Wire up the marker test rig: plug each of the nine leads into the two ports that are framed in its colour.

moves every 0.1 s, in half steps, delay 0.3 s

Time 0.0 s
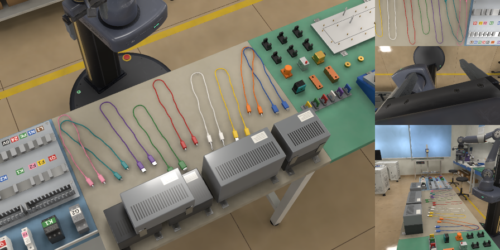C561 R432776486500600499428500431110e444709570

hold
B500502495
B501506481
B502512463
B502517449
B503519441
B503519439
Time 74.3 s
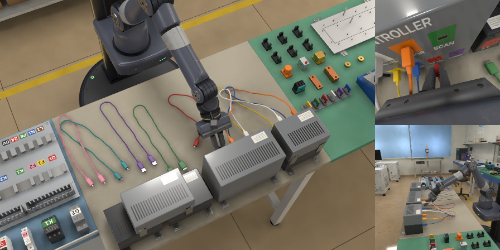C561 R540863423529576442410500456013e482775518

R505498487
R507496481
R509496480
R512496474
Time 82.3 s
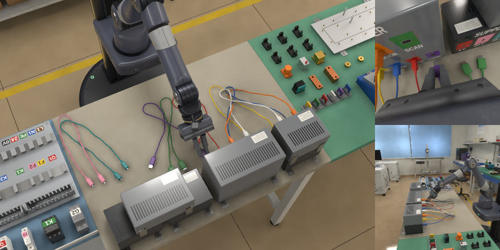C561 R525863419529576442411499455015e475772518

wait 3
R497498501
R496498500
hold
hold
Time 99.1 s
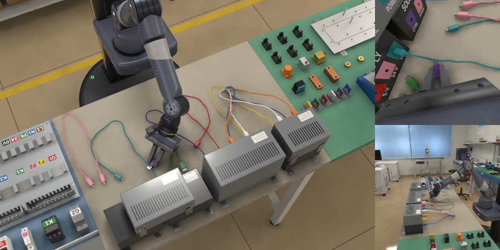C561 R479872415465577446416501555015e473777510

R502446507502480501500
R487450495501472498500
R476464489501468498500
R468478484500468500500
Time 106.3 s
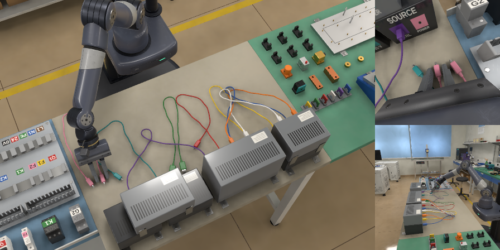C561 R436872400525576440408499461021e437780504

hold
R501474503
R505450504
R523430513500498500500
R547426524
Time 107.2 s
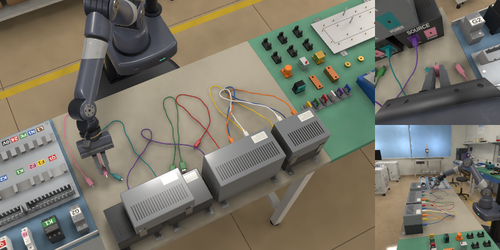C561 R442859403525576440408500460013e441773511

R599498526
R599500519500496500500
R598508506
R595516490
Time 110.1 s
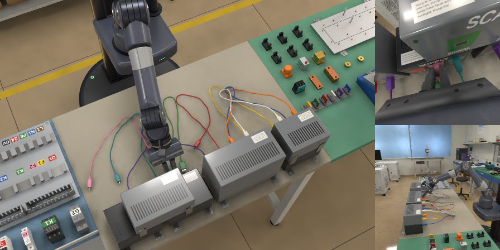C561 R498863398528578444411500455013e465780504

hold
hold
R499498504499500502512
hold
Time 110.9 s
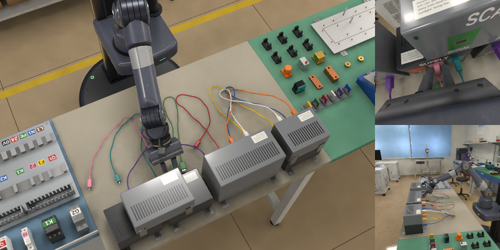C561 R498863398528576442411499455025e464779506

R492486516
R480472531
R452470533
R426480526
R410492514
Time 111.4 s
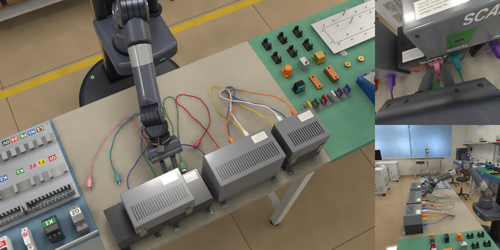C561 R497862400529576442411499455025e464778507

R405500503
R401504498
R401504498
R403506498
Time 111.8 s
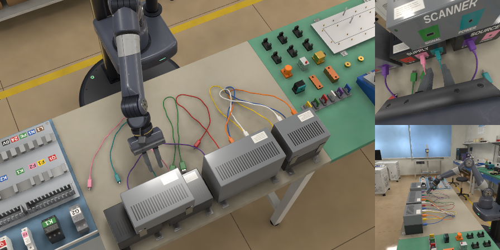C561 R480858404529576441411499455025e457772513

R406508500
R424508498501500498500
R443508498
R470506500
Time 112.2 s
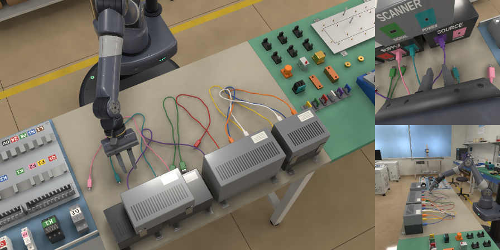C561 R459860403529576442411499455025e448773512

hold
hold
hold
hold
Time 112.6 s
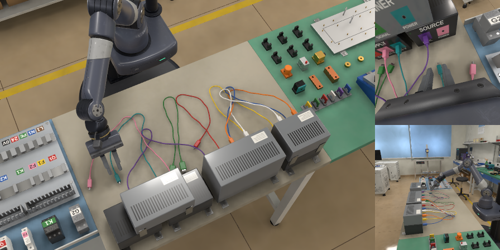C561 R448861403529576442411500455025e442774510

R505522493499502502500
R508544484
R505548487
R500540496
R500522500
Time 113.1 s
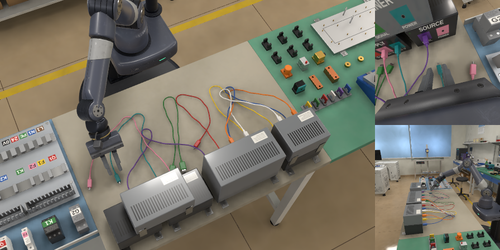C561 R449863402528576442410499456025e443775509

hold
hold
R499498502500500500475
hold
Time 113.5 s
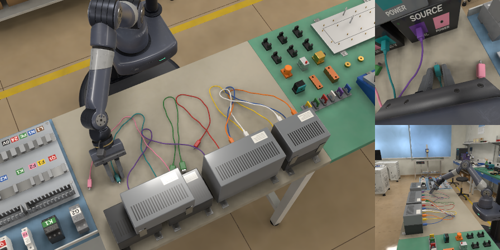C561 R450872400528576441410499456025e443779504

hold
hold
R501498503
hold
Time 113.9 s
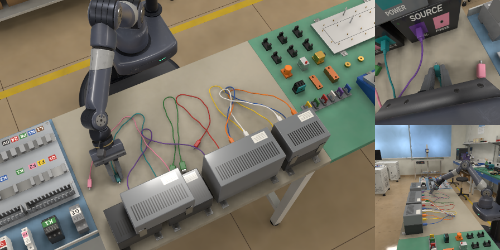C561 R450872400528576441410499456014e443779504

hold
hold
R499478502
R500456500
R508438495
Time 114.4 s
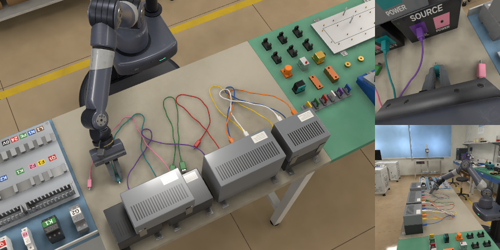C561 R450872400528576441410499456013e443779504

R521428489
R538428478
R550436467
R554444462
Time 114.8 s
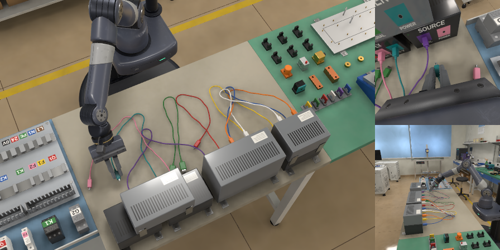C561 R451862399528576441410499456013e443776507

R549448465
R537464469
R523482472
R512492485
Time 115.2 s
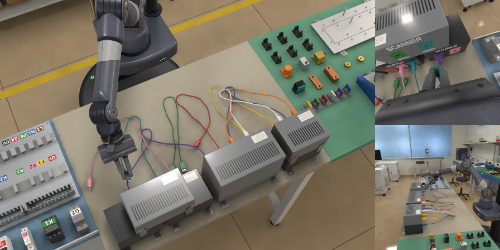C561 R462848392528576442410499456013e448776507

R504496495
hold
R499500502500498500500
hold
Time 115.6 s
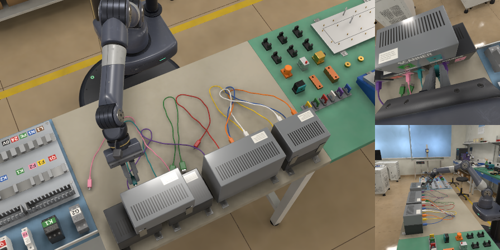C561 R467845388528576442410499456013e450779504

hold
R501496496
R505496493
R505498491
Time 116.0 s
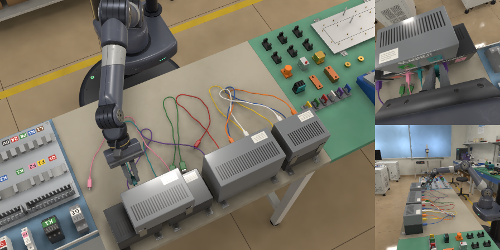C561 R467845387529576442411499455013e450779504

R505498491
R507500488
R508496484
R509496480
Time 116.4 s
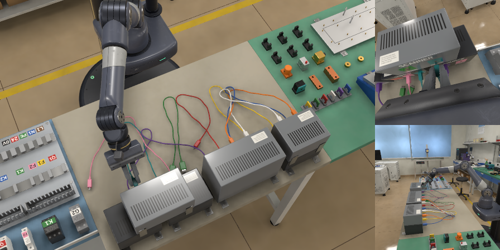C561 R468845386529576442411499455013e451780503

R512496474
hold
hold
R502496494
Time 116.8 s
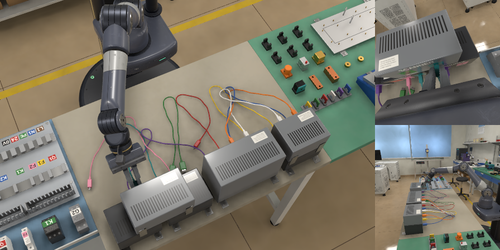C561 R469845383529577443411500455013e451783500

R497496503
R496496505
R498496506
hold
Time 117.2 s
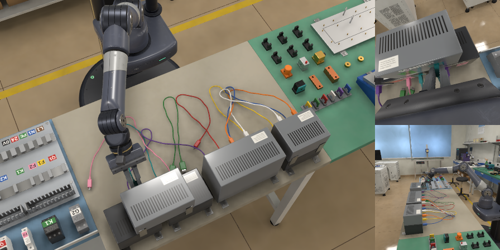C561 R469845383529577443411500455013e451783500

hold
R499496504500500500512
hold
hold
hold
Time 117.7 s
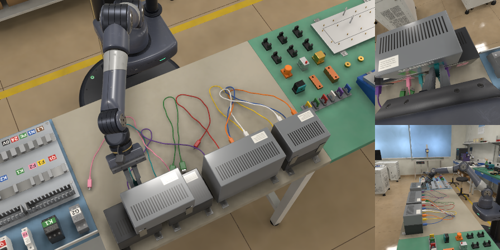C561 R469845383529576442411499455013e451782501

hold
hold
R491484520
R479472535
R455466541500504500500
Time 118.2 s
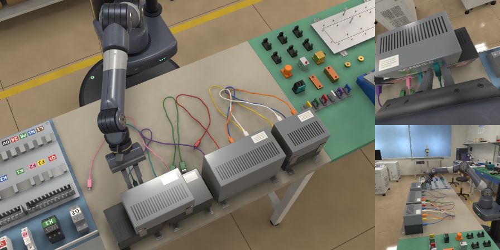C561 R469845384529576442411499455025e451782501

R431478538500508500500
R414502532500516500500
R410530524500524500500
R414550520500530500500
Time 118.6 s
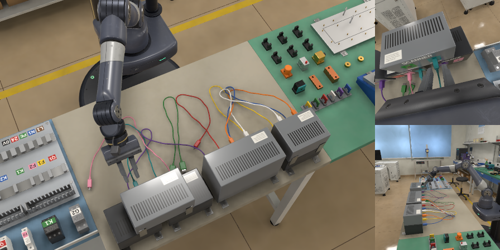C561 R464840389528576442410499456025e449777506

R421558518500530500500
R424564517500528500500
R426562515500528500500
R440552512500520500500
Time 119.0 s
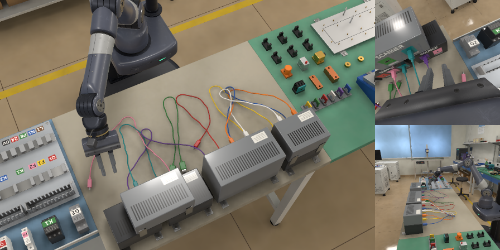C561 R444845394518576438404500472025e444773511

R456538509500512500500
R476520508
R492504504
hold
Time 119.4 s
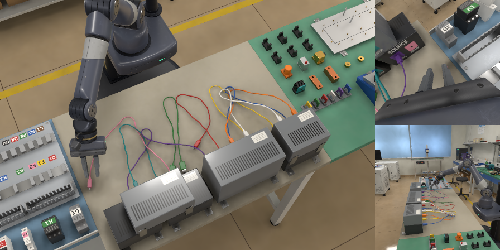C561 R429859397506576435400500490025e440775509

hold
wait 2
R502498501
hold
hold
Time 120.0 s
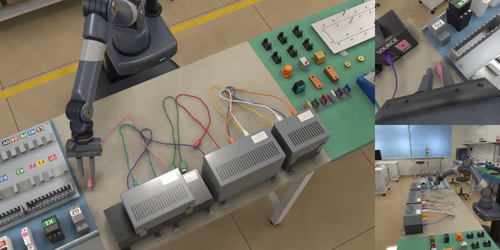C561 R426861398505576435400500493025e439776509

hold
R501522492
R499544485500502500500
R499548487
R500536496
R499522502
hold
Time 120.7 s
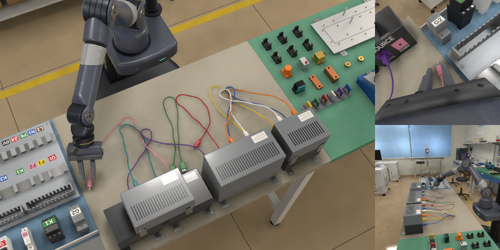C561 R426866396504576435400500493025e438778506

hold
R501496503498500499475
hold
R500498500500500500500
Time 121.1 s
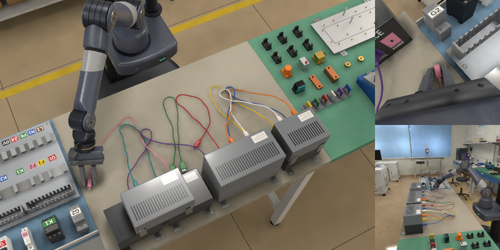C561 R426872395504576435400500494025e438781503

hold
hold
hold
R501474503500498500500
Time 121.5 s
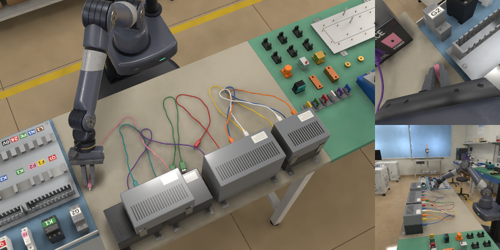C561 R426872395504576435400500494013e438781503

R504452500500494500500
R522444487500484500500
R539456474500474500500
R554472464500468500500
R561490461500466500500
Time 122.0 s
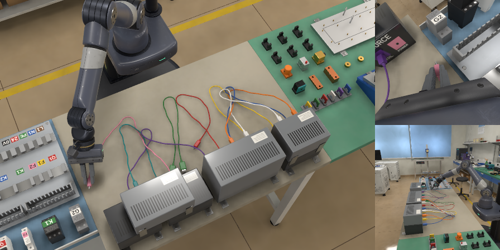C561 R426866395506576435400500492013e438779505

R564504460500466500500
R559510460498468499500
R546510462498480499500
R534508466
